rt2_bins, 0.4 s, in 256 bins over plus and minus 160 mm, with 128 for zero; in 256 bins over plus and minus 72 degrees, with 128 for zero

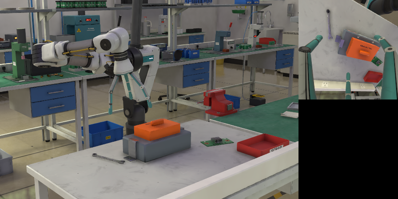R 358 -392 233, 4 19 -98, 28 94 19, 175, tips 0 -96 200, 83 48 200, -83 48 200. Base. Camera 1605 -1598 671, -67 71 -23, 73 68 -1

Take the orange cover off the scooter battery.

0 133 144 118 132 129 130 0 128 128 128 128 128 128 128 128 128 128 128 128
